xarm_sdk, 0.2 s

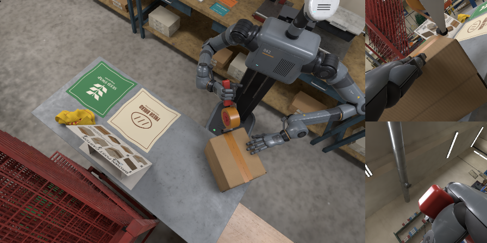R 368 -106 443, -31 93 19, 88 21 42, 12, tips 19 5 123, 24 34 75, 6 33 75, -12 29 73. L 451 132 167, 22 -21 -95, -68 66 -31, 28, tips 58 -103 73, 33 -142 97, 6 -153 101, -22 -144 97. Base. Camera 1022 -149 1299, -40 -13 -91, -45 89 7
right.set_servo_cartesian([368.0, -105.8, 442.8, 65.2, -62.6, -139.4])
right.set_gripper_position(107)
right.move_thumb(18.5, 5.2, 122.6)
right.move_index(23.7, 34.2, 75.1)
right.move_middle(5.6, 33.4, 75.5)
right.move_ring(-12.0, 29.0, 73.2)
left.set_servo_cartesian([451.0, 132.2, 166.9, -162.1, 0.3, -134.1])
left.set_gripper_position(249)
left.move_thumb(57.7, -103.1, 73.5)
left.move_index(33.3, -142.4, 96.7)
left.move_middle(5.6, -153.0, 101.3)
left.move_ring(-21.9, -144.4, 96.8)
base.move(0.0, 0.0, 0.0)

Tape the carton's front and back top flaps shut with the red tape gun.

right.set_servo_cartesian([359.3, -116.6, 439.8, 63.8, -60.2, -138.2])
right.set_gripper_position(101)
right.move_thumb(18.7, 6.4, 122.9)
right.move_index(23.6, 34.4, 71.9)
right.move_middle(5.6, 33.8, 72.0)
right.move_ring(-11.7, 28.7, 69.4)
left.set_servo_cartesian([450.1, 133.6, 160.6, -164.1, 0.0, -134.0])
left.set_gripper_position(114)
left.move_index(33.3, -142.4, 97.7)
left.move_middle(5.6, -144.3, 110.4)
left.move_ring(-21.9, -144.3, 97.5)
